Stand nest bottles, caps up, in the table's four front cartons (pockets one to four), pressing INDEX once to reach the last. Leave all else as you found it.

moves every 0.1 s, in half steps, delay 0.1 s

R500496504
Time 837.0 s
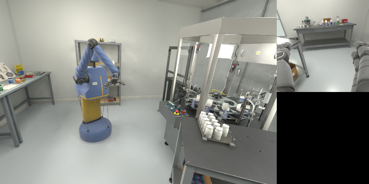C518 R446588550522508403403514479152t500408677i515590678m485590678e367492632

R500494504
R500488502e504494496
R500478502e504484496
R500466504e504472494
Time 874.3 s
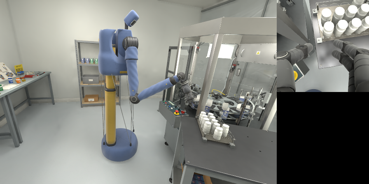C518 R635609515547584473449501414050t500463677i515535678m485535678e498621553

R514494394503538503500
R518494393503536503500
R520492393504536505500
R522492394504536505500
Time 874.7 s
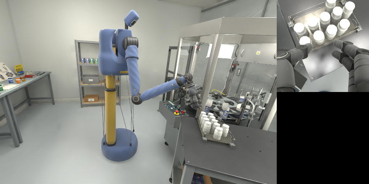C518 R638608491536586465428502431050t500463677i515535678m485535678e505612533

R523492396504536505500
R522498398504534505500
R519518410506530504500
R515540430506524504500
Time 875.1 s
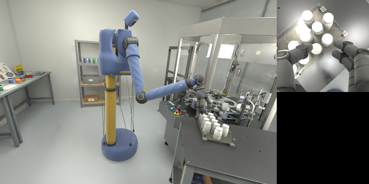C518 R643610469523589461413501451050t500463677i515535678m485535678e515603521

R509548461504514505500
R502538487503506501500
R496522501
hold
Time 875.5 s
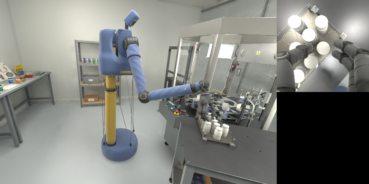C518 R644619463518591462409500458050t500463677i515535678m485535678e519603523

hold
hold
R501510502500498500500
R503524501
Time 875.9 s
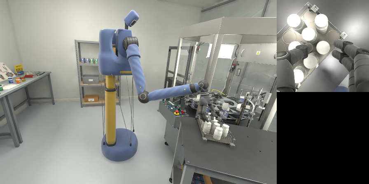C518 R644620463518591462410500457050t500463677i515535678m485535678e519603524

R501530502
R499526503498500501500t500505500i500495500m500495500
R498518501t500506500m500494500
R496508501t500506500i500495500m500494500
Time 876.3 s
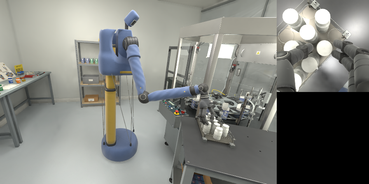C518 R645626463518591461410499457043t500467677i515532678m485532678e519605527

R496502501t500506500i500495500m500494500
R498498501500500500500t500506500i500495500m500494500
Rt500502500i500495500m500494500
Rt500503499i500498499m500498499
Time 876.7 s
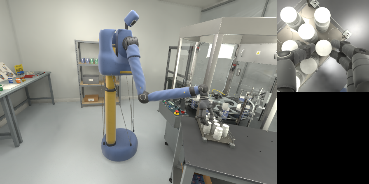C518 R645627463518591462410499457035t500471677i515528679m485528679e519606528

R496492501t500507497i500496498m500495498
R496480501t500511496i500493497m500493497
R496460501m500492498
R496432501499500498500
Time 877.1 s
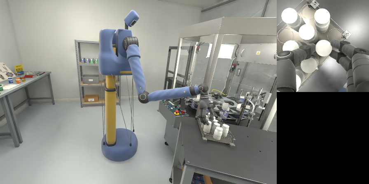C518 R644623463518591461410499457033t500472676i515528678m485528678e519604525

R496410506497500497500
R494398513492500494500
R490402528487498494500m500491497
R486432559487492494500
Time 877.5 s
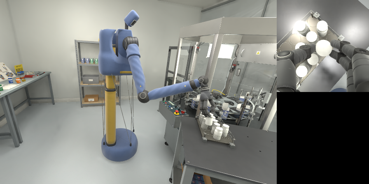C518 R644604466521587456410500456033t500472676i515528678m485528678e516597513

R479468591490486495500e463504489
R477490611494484496500e459514503
R478494612494486496500e464508499
R477496611494484496500e468502493
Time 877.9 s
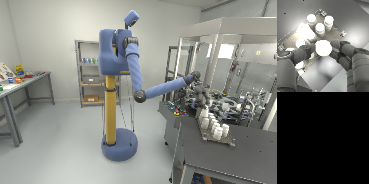C518 R641600484528584453414500449033t500472676i515528677m485527678e509596509

R479498610494484496500e475500489
R481498611497484497500e484496490
R484498612497484497500e495492491
R488498611497486497500
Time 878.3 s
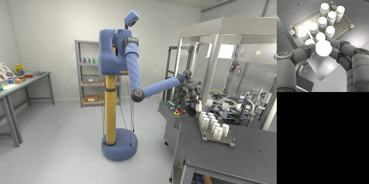C518 R637600509537580453421500438033t500472676i515528677m485527678e503591500

R491500614499486498500
R497498613499484498500
R499500614500484500500
R503500613502484499500
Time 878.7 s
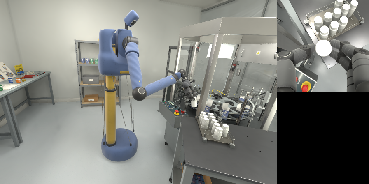C518 R637601532543578455428499431033t500472676i515528677m485527678e508585495

R508500615502484499500
R512500614502486499500
R516498613503486501500
R522500613504486501500
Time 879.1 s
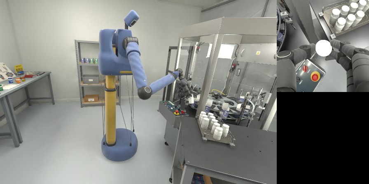C518 R639602553546578458434499425033t500472676i515528677m485527678e517583497

R530502610505486503500
R542506604507486502500
R556506595508486504500
R568506585509488503500
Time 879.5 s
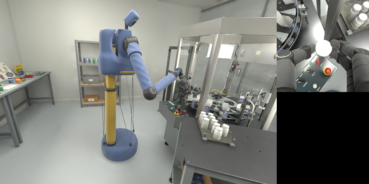C518 R649604577548581466442500418033t500472676i515528677m485527678e532592514

R579508573511488503500
R589510559511490503500
R593510547511492503500
R600508537511494503500
